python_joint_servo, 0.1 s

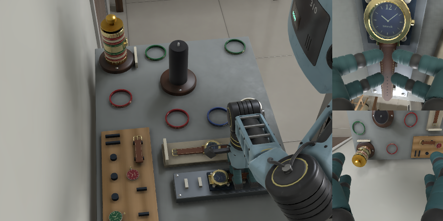R joints -55 142 84 91 -62 105 145, 451 -160 418, 0 0 -100, 0 100 0, 112, tips 19 -66 131, 19 66 131, -19 66 131, -19 -66 131. L joints 86 51 -125 135 -118 74 -1, 271 193 30, -5 13 -99, -1 -99 -13, 9, tips 19 13 109, 19 -13 109, -19 -12 109, -19 12 109. Torso joints 767. Base. Camera 508 798 1057, -5 -64 -77, -99 10 -2
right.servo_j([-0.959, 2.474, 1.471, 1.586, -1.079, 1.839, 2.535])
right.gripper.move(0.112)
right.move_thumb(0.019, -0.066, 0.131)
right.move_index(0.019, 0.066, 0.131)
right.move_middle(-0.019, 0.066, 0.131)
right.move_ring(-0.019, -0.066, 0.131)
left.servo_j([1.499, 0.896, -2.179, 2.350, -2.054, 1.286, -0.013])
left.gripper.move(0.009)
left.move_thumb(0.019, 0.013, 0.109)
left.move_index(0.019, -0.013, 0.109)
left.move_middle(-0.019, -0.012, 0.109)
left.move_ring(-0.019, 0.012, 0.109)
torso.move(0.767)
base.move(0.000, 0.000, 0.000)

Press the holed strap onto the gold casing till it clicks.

right.servo_j([-0.959, 2.475, 1.471, 1.585, -1.079, 1.839, 2.534])
left.servo_j([1.497, 0.983, -2.184, 2.361, -2.067, 1.197, -0.081])
left.gripper.move(0.000)
left.move_thumb(0.019, 0.008, 0.106)
left.move_index(0.019, -0.005, 0.104)
left.move_middle(-0.019, -0.004, 0.103)
left.move_ring(-0.019, 0.004, 0.103)
